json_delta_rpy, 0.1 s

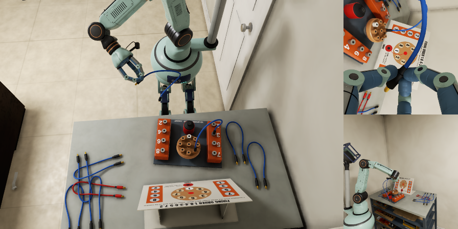R 352 -204 366, 64 60 -48, 67 -14 73, 6, tips 0 -13 145, 8 8 144, -3 8 142. Base. Camera 1010 -122 1213, -49 4 -87, 8 100 0

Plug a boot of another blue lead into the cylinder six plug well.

{"arm": {"position": {"x": 2.4, "y": 16.6, "z": -6.6}, "rotation": {"roll": 3.0, "pitch": -0.1, "yaw": -1.1}, "grip": 0.28}}
